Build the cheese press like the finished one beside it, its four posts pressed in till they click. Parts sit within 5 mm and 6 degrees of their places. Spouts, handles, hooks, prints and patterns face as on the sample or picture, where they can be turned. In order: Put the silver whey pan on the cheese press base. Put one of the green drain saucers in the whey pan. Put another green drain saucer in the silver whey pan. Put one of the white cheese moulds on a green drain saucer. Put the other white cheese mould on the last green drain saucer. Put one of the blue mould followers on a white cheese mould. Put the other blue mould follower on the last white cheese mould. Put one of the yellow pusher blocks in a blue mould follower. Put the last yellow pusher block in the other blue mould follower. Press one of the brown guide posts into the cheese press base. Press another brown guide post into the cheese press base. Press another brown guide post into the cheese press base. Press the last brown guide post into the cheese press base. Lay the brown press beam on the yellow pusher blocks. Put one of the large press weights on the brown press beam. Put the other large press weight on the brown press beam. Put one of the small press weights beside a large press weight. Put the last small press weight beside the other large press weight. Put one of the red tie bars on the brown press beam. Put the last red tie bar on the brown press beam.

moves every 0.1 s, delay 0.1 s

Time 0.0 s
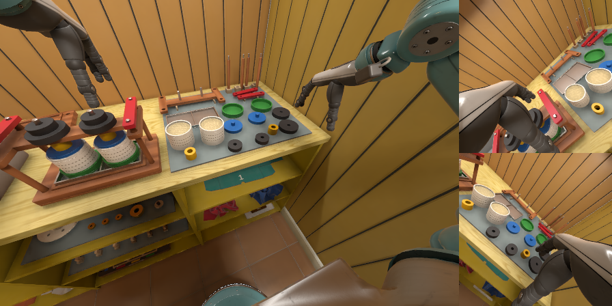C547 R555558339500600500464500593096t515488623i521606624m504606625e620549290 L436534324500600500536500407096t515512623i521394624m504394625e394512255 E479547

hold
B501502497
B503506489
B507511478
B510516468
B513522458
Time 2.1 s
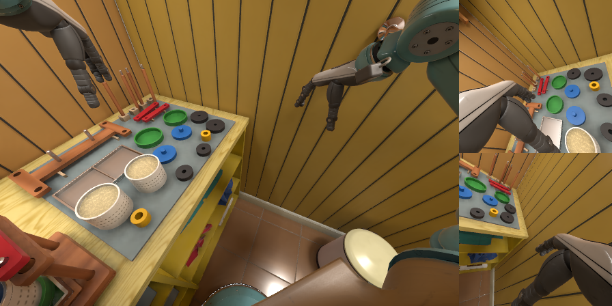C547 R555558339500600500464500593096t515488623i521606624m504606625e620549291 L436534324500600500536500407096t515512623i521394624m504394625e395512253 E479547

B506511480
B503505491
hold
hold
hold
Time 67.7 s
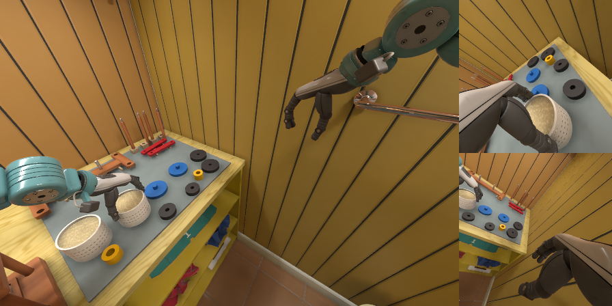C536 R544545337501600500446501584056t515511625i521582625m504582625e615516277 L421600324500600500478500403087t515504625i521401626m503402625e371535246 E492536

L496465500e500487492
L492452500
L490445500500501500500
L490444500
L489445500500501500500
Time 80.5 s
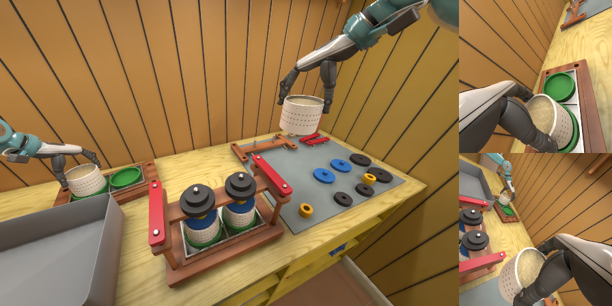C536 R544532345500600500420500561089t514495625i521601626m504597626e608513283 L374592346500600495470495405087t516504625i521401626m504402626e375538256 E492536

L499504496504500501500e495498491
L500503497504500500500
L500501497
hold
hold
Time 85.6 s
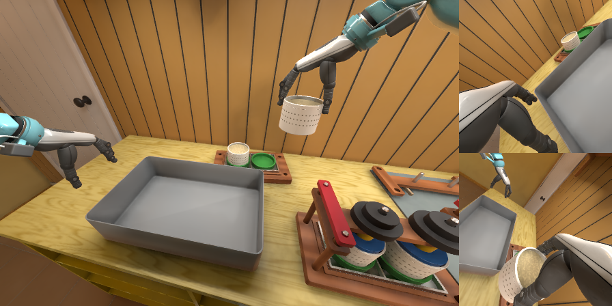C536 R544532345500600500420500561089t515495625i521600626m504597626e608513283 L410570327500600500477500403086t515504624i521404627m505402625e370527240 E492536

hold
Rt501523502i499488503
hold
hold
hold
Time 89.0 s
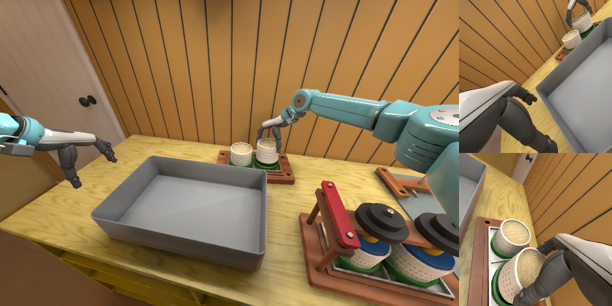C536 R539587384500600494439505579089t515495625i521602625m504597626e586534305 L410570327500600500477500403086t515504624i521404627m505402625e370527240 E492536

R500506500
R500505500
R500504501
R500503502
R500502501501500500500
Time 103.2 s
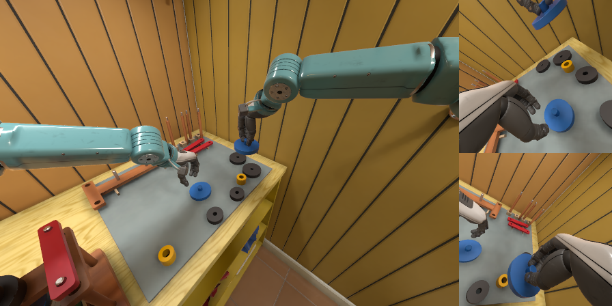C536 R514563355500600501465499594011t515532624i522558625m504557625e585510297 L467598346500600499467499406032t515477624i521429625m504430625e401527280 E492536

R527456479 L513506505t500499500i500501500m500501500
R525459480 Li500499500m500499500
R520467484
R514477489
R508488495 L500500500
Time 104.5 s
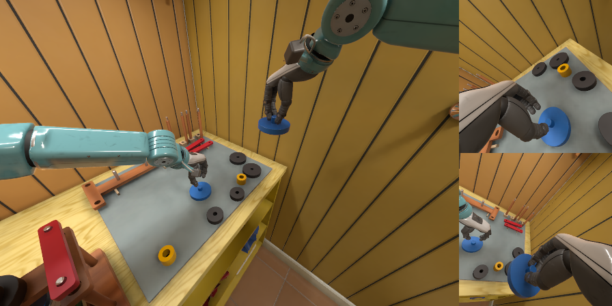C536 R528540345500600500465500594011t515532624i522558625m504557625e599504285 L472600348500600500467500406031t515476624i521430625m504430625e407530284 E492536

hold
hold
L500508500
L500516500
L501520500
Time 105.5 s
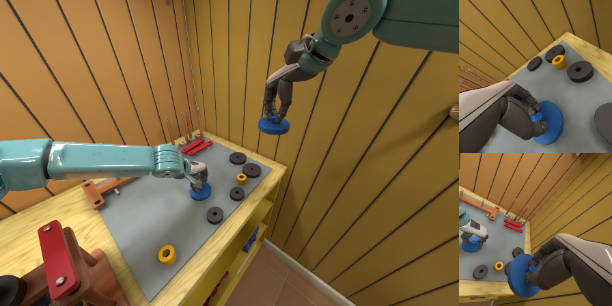C536 R528540345500600500465500594011t515532624i522558625m504557625e599504285 L472611348500600500467500406023t515472624i521434625m504434625e407536286 E492536

Lt500497500i500504500m500505500
Lt500497500i500504500m500505500
Lt500497500i500504500m500505500
Lt500497500i500505500m500505500
L500500500500501500500t499501500i500505500m499500500
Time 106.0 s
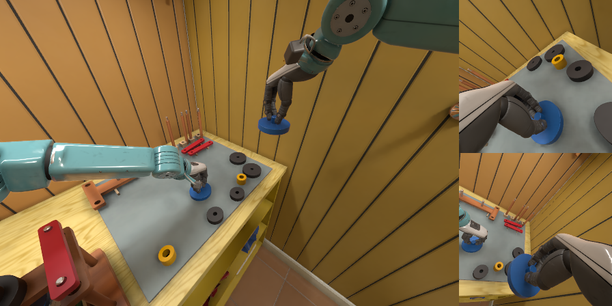C536 R528540345500600500465500594011t515532624i522558625m504557625e599504285 L472611348500600500467500406013t516469624i521440625m504442625e407536286 E492536

Ri499493498 Lt500498499i500501499m500500499
Lt500493498i500502499m500501499
Li500501499
Lt500496499
Lt500496499i500503499m500502499
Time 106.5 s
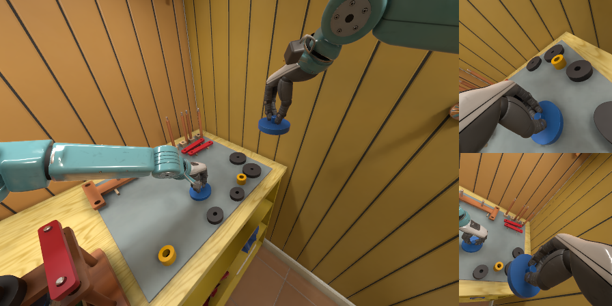C536 R528540345500600500465500594011t515532624i521558626m504557625e599504285 L472611348500600500466500406011t515468624i521441625m504442625e407537286 E492536

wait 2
L500493500
L499486499
L493480498
L484476495e485483489
L472474491t501495499e476480482
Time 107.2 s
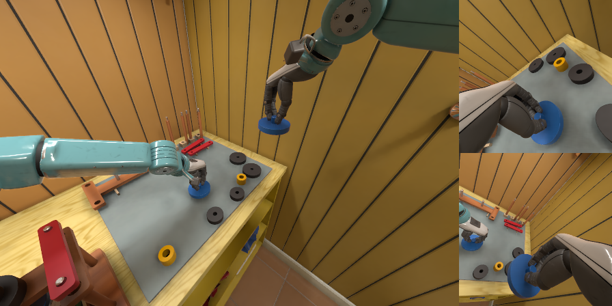C536 R528540345500600500465500594011t515532624i521558626m504557625e599504285 L470606348500600500466500406011t515468624i521441625m504442625e406534285 E492536

L463473487t501494499i500504499
L458473486t501493498m500503499
L457472486
L457473486i499505498
L457473486500501500500e473491466
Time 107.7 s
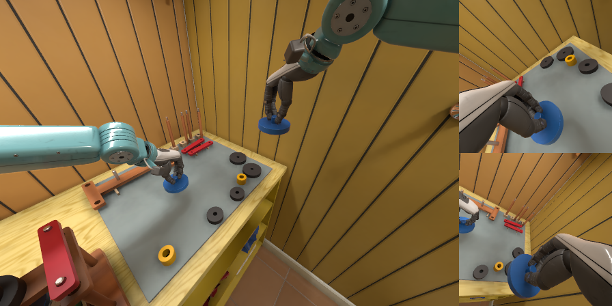C536 R528540345500600500465500594011t515532624i521558626m504557625e599504285 L451592342500600500466500406010t516467624i521441625m504442625e390526271 E492536

Re499496498 L457473486
L457473486
R500499499 L457473486499500500500
L457474486
L458474487
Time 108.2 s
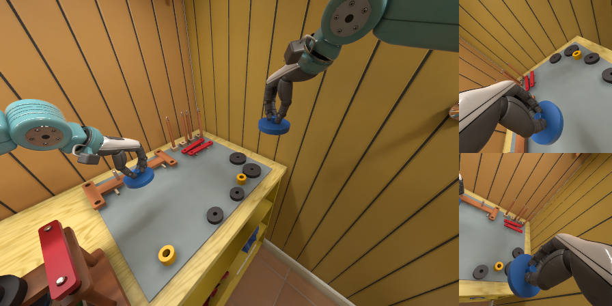C536 R528541345500600500465500594011t515532624i521558626m504557625e599504285 L428577334500600501465501406010t516468624i521441625m504443625e376524253 E492536

L461475488499501501500
L469480490
L479486493500500500500
L489493496
hold
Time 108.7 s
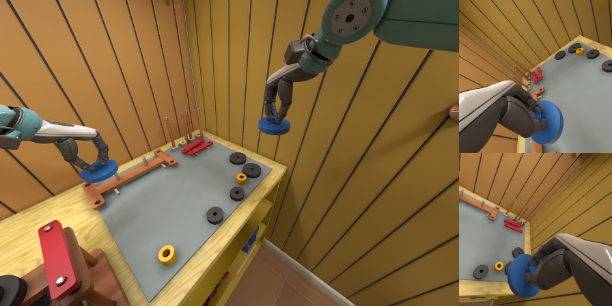C536 R528540345500600500465500594011t515532624i521558626m504557625e599503284 L410566328500600500464500407010t516468624i521441625m504443625e370527241 E492536

hold
hold
B498503504
B493511517
B485522534
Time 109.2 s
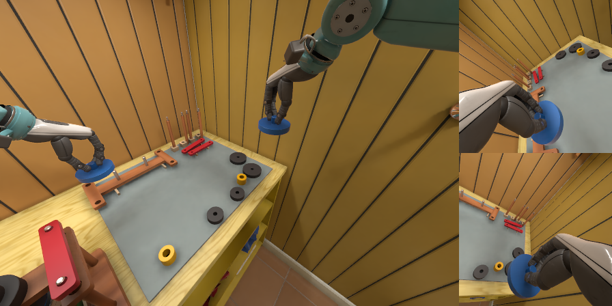C536 R528541345500600500465500594011t515532624i521558626m504557625e599503284 L409566328500600500464500407010t516468624i521441625m504443625e370527240 E492536

B478532550
B473538560
B471540563
B472538561
B475533553
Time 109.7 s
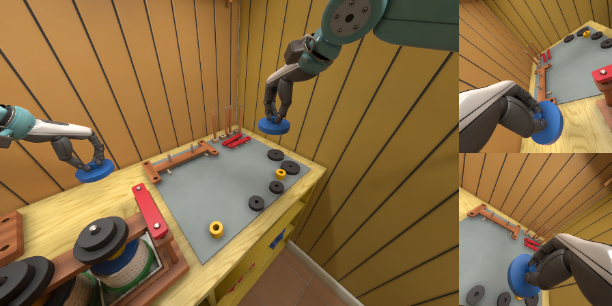C536 R528540345500600500465500594011t515532624i521558626m504557625e599503284 L409566328500600500464500407010t516468624i521441625m504443625e370527241 E492536

B481525541
Lt499493499i500504499m501503499 B490515524
B497506511
Ri499493497m500499500 B498509513
B495521529
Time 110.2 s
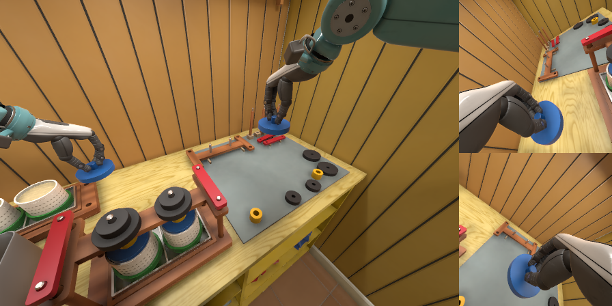C536 R528540345500600500465500594011t515532624i521558626m504557625e599503285 L410566328501600500464500407011t515468624i521441625m504443625e370527241 E492536

B490534546
B487543558
B485547563
B486546563
B487541557
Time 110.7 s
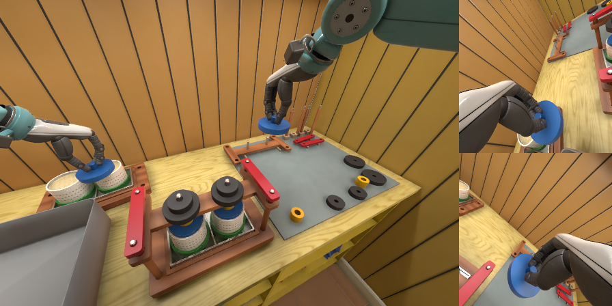C536 R528541345500600500465500594011t515532624i521558625m504558625e599503284 L409566328500600500464500407011t515468625i521441625m505442625e370527240 E492536

B490533545
B494522529
B498509513
Lt501493498 B500507511
B502517523
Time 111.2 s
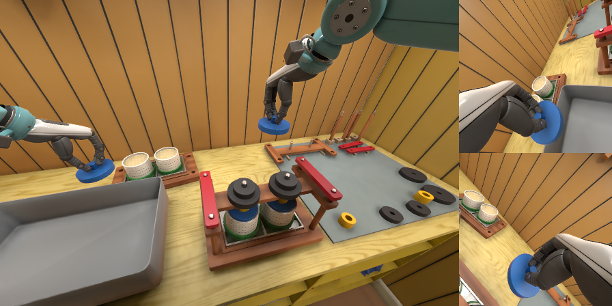C536 R528540345501600500465500594011t515532624i521558625m504558625e600503285 L410566328501600500464500407011t515468625i521441625m505442625e371527241 E492536

B502531541
B502542555
B501548563
B501549564
B501545559
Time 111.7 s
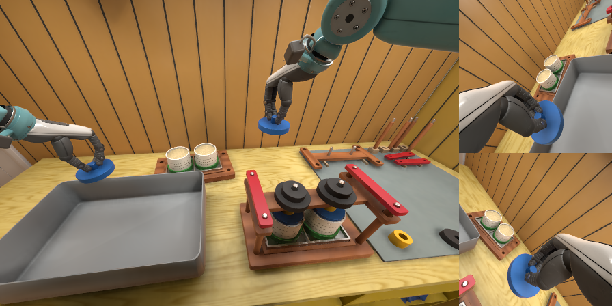C536 R528541345500600500465500594011t515532624i521558625m504558625e599503284 L409566328500600500464500407011t516467624i521441625m505442625e370527240 E492536

B501537548
B501525534
B501512517
hold
hold
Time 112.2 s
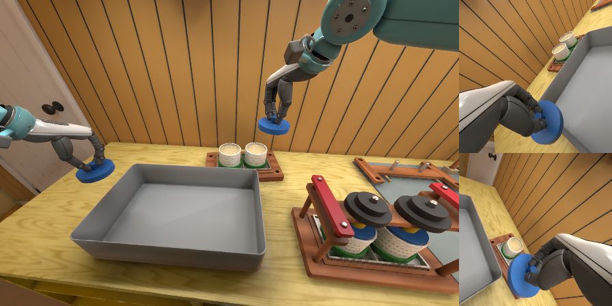C536 R528540345501600500465500594011t515532624i521558625m504558625e600503285 L410566328501600500464500407011t516467624i521441625m505442625e371527241 E492536

hold
hold
hold
R500500500
hold
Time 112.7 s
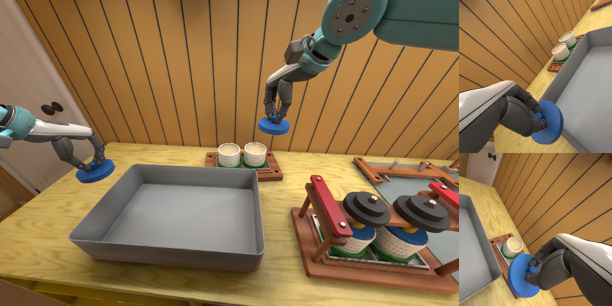C536 R528540345500600500465500594011t515532624i521558625m504558625e599503284 L409566328500600500464500407011t516467624i521441625m505442625e370527241 E492536

hold
R499508509
R499518519499501500500
R499528529498502500500
R499534535498503500500
R498538539499503501500
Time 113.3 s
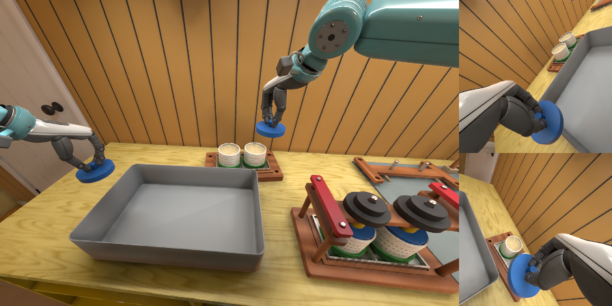C536 R528547352500600498466502594011t515532624i521558625m504558625e596506289 L409566328500600500464500407011t516467624i521441625m505442625e370527241 E492536

R498539540499503501500e481517521
R499539540499503500500e478518521
R498538540499503500500e476521521
R498539539499502500500e474524521
R498536537499502501500
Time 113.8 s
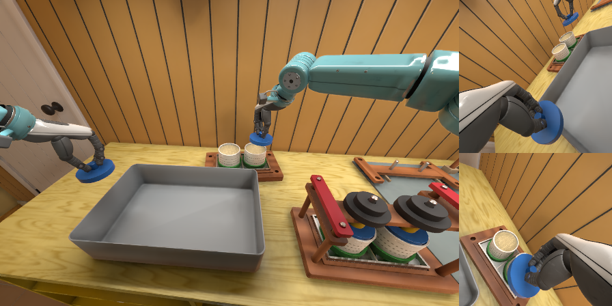C536 R527568373500600495472505596011t515532624i521558625m504558625e586517300 L409566328500600500464500407011t516467624i521441625m505442625e370527241 E492536

R499529530499502501500
R499520521
R500510511500501500500
hold
hold
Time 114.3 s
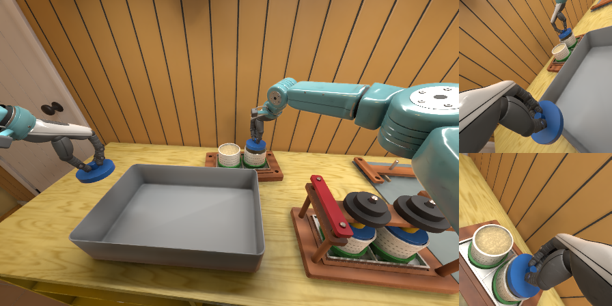C536 R526582386499600492474507596011t515532624i521558625m504558625e575527307 L409566328500600500464500407011t516467624i521441625m505442625e370527241 E492536

R499499500501500500500
hold
hold
hold
R501502500
R501505501
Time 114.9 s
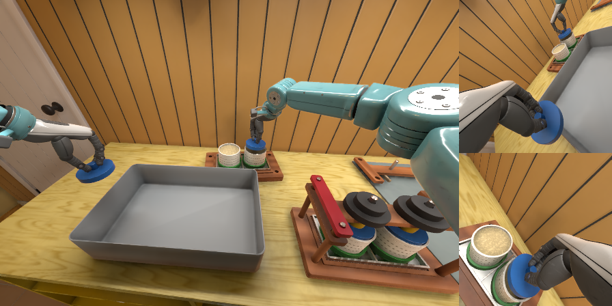C536 R526582386499600493474506596011t515532624i521558625m504558625e575527307 L409566328500600500464500407011t516467624i521441625m505442625e370527241 E492536

R501507501
R500506500
R500505501
R501504502
R501504502501500500500
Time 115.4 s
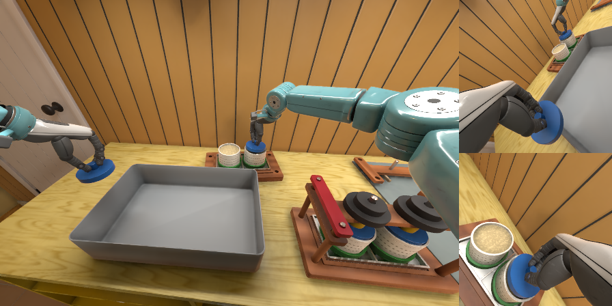C536 R526585387499600493474507596011t515532624i521558625m504558625e575529307 L409566328500600500464500407011t516467624i521441625m505442625e370527241 E492536

R500504500502500499500
R500503498503500499500
R499501498504500499500
R499501498504500499500
R500502497504500499500
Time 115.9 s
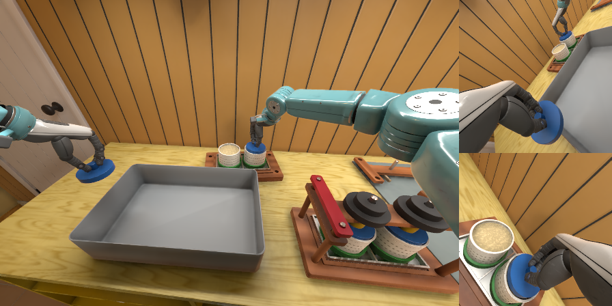C536 R526586387500600497474503597011t515532624i521558625m504558625e576529307 L409566328500600500464500407011t516467624i521441625m505442625e370527241 E492536

R500501498502500499500
R500500499
hold
hold
R500501500t501504499i500497499
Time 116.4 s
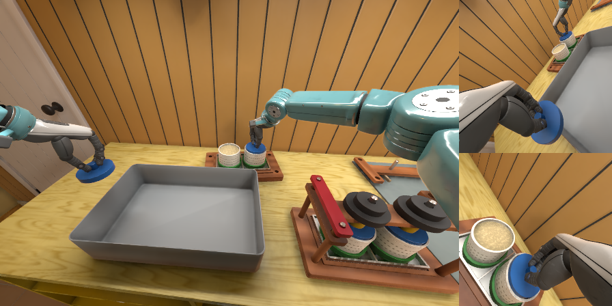C536 R526587386501600500474500597011t515532624i521558625m504558625e578528306 L409566328500600500464500407011t516467624i521441625m505442625e370527241 E492536

Rt499500500i500499500m500499500 Li500503499m500504498
Rt500499500i500501500m500501500
R500499500t500498500i500502500m500502500
R500491500t500498500i500502500m500503500e498493499
R500481498t500497500i500503500m500504500
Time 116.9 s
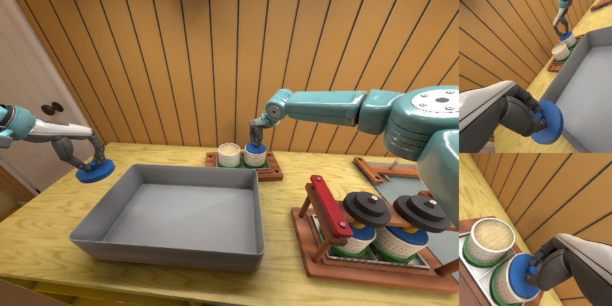C536 R526587386501600500474500597015t514530625i521560625m504559625e578528306 L409566328500600500464500407010t516467624i521441625m504443625e370527241 E492536

R504472491500498500500t501495500i500507500m500509500
R509469482500495500500t501500500i500503500m500504500
R513467473500493500500t501496500i500506500m500507500
R515467465500491500500t500491500i500510500m500510500e535482479
R516467462499490500500t500486500i500515500m500514500e536485476
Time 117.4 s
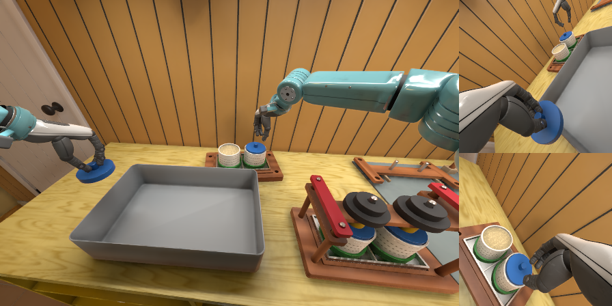C536 R530572377501600501467500594027t515525625i521567625m504568625e585521302 L409566328500600500464500407010t516467624i521441625m504443625e370527241 E492536

R517467461499490501500t500488500i500512500m500512500e534487475
R517467461499490501500i500507500
R517467461499490500500
R516468463498490500500
R515470465498490500500
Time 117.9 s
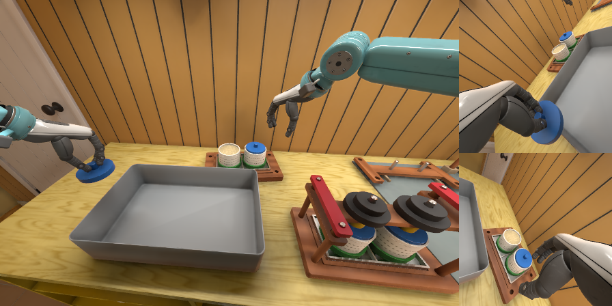C536 R539554357500600501450499587055t515512625i521581626m504582626e603514288 L409566328500600500464500407010t516467624i521441625m504443625e370527241 E492536

R512476472499492500500
R509483480499495500500
R505492490499497500500
R501497497
hold
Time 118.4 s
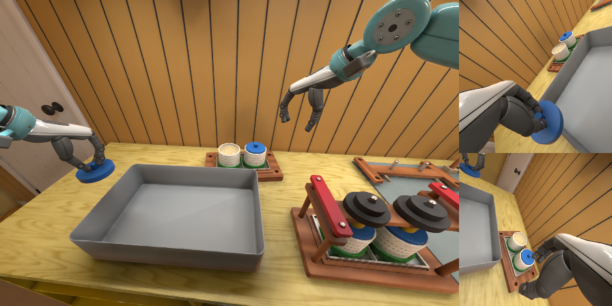C536 R544545346500600500441500581055t515512625i521581626m504582626e611515281 L409566328500600500464500407010t516467624i521441625m504443625e370527241 E492536

hold
B500500499
B500498493
B500496482
B500493468
B500491455
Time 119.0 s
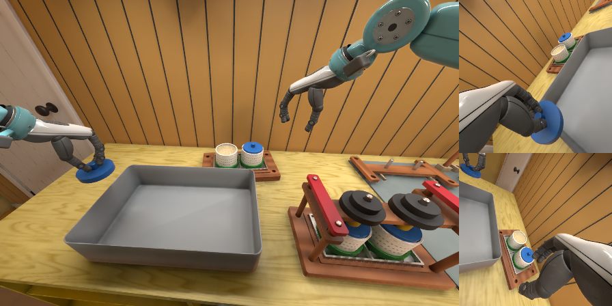C536 R544544346501600500441501581055t515512625i521581626m504582626e611514281 L410566328500600500464500407010t516467624i521441625m504443625e370527241 E492536

B500489445
B500487437
Lt501492497 B500486432
B499485428
B499485427
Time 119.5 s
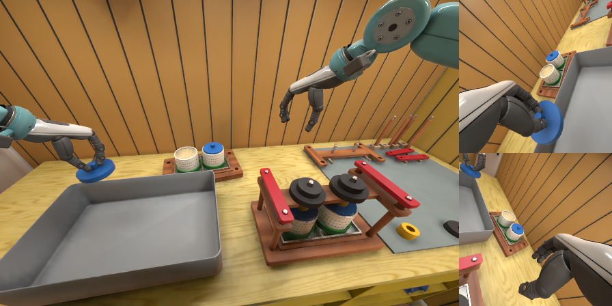C536 R544545346500600500441500581055t515512625i521581626m504582626e611514281 L410566328500600500464500407010t516467624i521441625m504443625e370527241 E492536

B500485428
B500486432
B500488438
B499490447
B500491458
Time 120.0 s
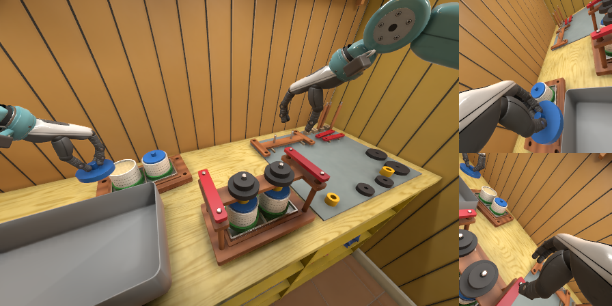C536 R544545346500600500441500581055t515512625i521581626m504582626e611514281 L409566328500600500464500407010t517467624i521441625m504443625e370527241 E492536

B500493470
Lt499493498 B500496483
hold
hold
hold
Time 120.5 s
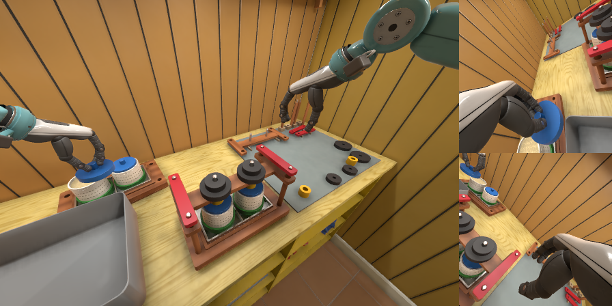C536 R544545346500600500441500581055t515512625i521581626m504582626e611515281 L409566328500600500464500407010t517467624i521441625m504443625e370527241 E492536

hold
hold
hold
hold
L490505505500496500500
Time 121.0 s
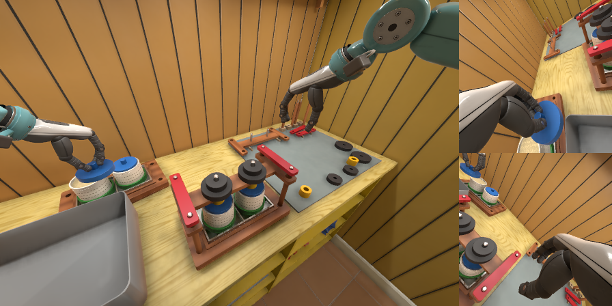C536 R544545346500600500441500581055t515512625i521581626m504582626e611514281 L409566328500600500464500407010t517467624i521441625m504443625e370527241 E492536

L478512511499492499500
L466519516498489498500
L459523520498486499500
L456525522498484499500
L457524522499484499500
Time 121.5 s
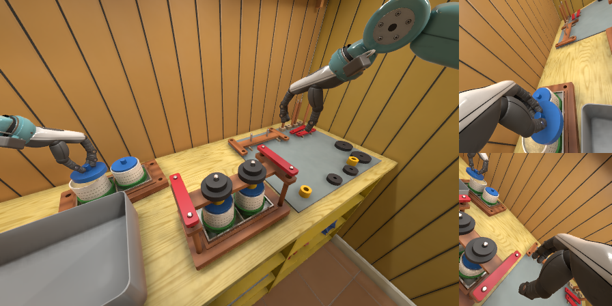C536 R544545346500600500441500581055t515512625i521581626m504582626e611514281 L394574335503600497482498402010t517467624i521441625m504443625e370529243 E492536

L465519517499488499500e503503511
L475513512499491500500e503500509
L487506506500495500500e502499505
hold
hold
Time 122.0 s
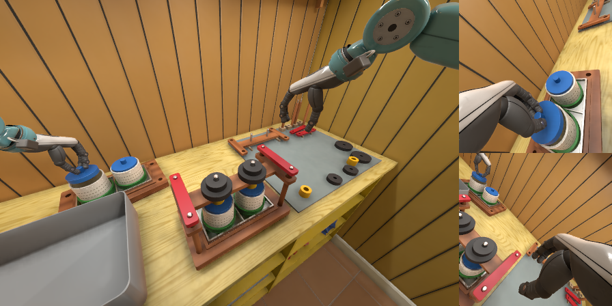C536 R544545346500600500441500581055t515512625i521581626m504582626e611515281 L380582342505600496499496400010t517467624i521441625m504443625e372531248 E492536

hold
hold
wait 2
L500503500
L500505500
L500507500t498494498
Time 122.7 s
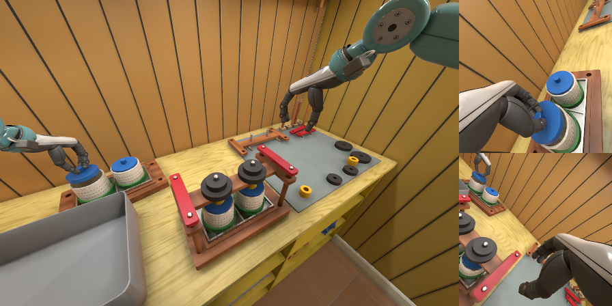C536 R544545346500600500441500581055t515512625i521581626m504582626e611514281 L381582342505600496499497400010t517467624i521441625m504443625e372531248 E492536

L500507500
L499506501
L499504502
L500503502501500501500
L500503500502500501500
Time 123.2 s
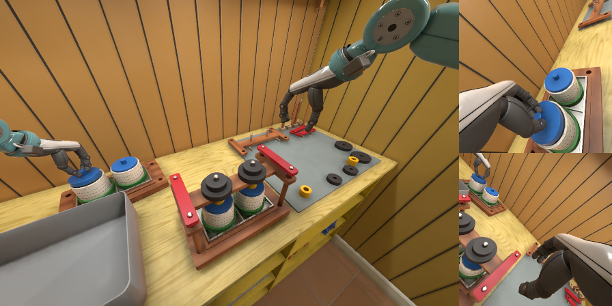C536 R544545346500600500441500581055t515512625i521581626m504582626e611514281 L380586342505600496499496400010t515467624i521441625m504443625e372532248 E492536

L500503498503500502500
L501503498503500502500
L501502498503500502500t500493498
L501501498503500502500
hold
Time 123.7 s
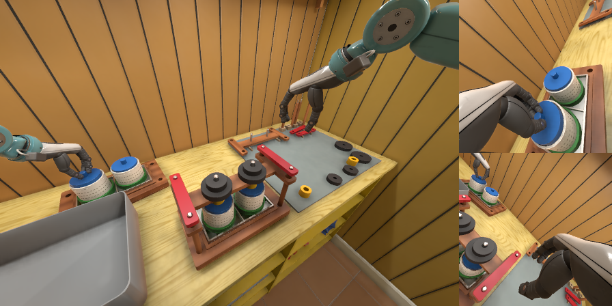C536 R544545346500600500441500581055t515512625i521581626m504582626e611514281 L380587342501600501499501400010t515467624i521441625m504443625e370533246 E492536

hold
L501500500
hold
R501502500 Lt500495499i500503499m500503499
R504509500500498500500 L500501500t500498500i500501500m500501500
R509519500500496500500 Lt500501500i500499500m500499500
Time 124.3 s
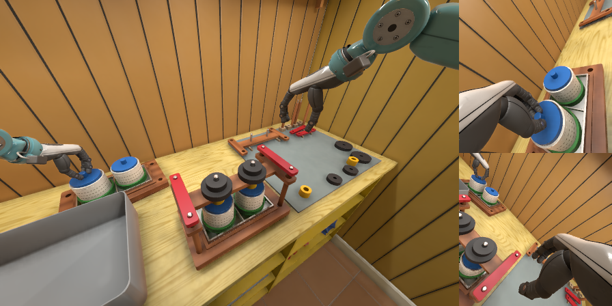C536 R544545346500600500441500581055t515512625i521581626m504582626e611515281 L381587342500600503499503400011t515468624i521441625m504443625e370534245 E492536

R515531500500493500500 Lt500501500i500498500m500499500
R519541500500491500500 L500499500t500502500i500498500m500498500
R520545500500491500500 L500492500t500502500i500497500m500497500
R521545500500491500500e513522492 L501482499t500506500i500493500m500492500
R521545500500491500500e512520491 L505473494t500504500m500492500
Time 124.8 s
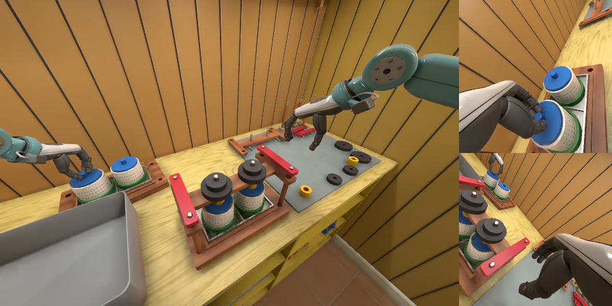C536 R552562346500600500432500573055t515512625i521581626m504582626e618525278 L381586342500600503499503400016t515470624i521438625m504440625e370533245 E492536

R521546499500490500500e510519491 L512467488t500501500i500498500m500496500
R521546499500490500500 L519465481499499501500t500504500i500495500m500494500
R521545500500491500500 L523465477t500509500i500490500m500490500
R520544500500491500500 L525465475498499500500
R519541500500491500500 L524467476m500495500e500488490
